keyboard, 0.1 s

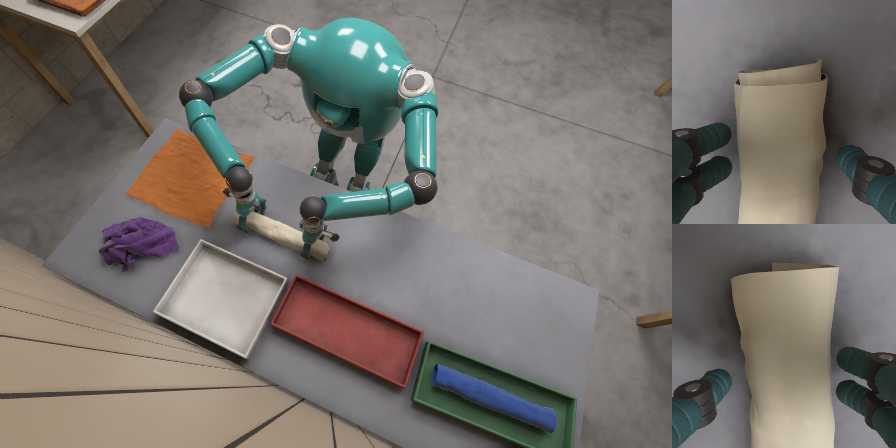R -257 1079 506, -2 100 -6, 41 6 91, 65, tips 0 -42 146, 12 41 147, -12 41 147. L -51 1081 416, -3 100 -6, -42 -7 -91, 66, tips 0 42 146, 12 -41 147, -12 -41 147. Base. Camera 1116, 2 91 42, 100 -2 0

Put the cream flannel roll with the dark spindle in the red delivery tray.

-
